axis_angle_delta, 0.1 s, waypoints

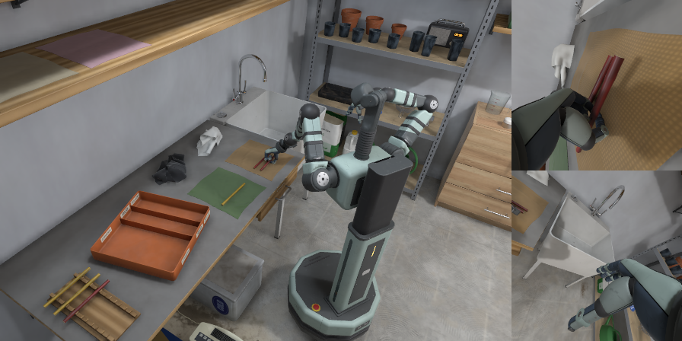R 361 -223 1104, 1 1 -100, 100 0 1, 81, tips 13 -10 103, 18 89 104, 3 90 105, -11 90 102. L 491 197 850, -15 23 -96, -86 -51 1, 0, tips 15 -32 90, 16 -42 90, 6 -37 54, -8 -36 48. Base. Camera -839 1019 2039, 68 -38 -62, -46 -89 3

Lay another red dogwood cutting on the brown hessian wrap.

right position: 0.0 0.0 0.0; rotation: -0.90 0.43 -0.03 0.8
left position: -0.1 -0.1 0.0; rotation: -0.90 -0.42 -0.08 0.4; thumb: 0.0 -0.1 0.0; index: 0.0 0.0 -0.1; middle: 0.0 0.0 0.0; ring: 0.0 0.1 0.1
base: 0.0 0.0 0.0
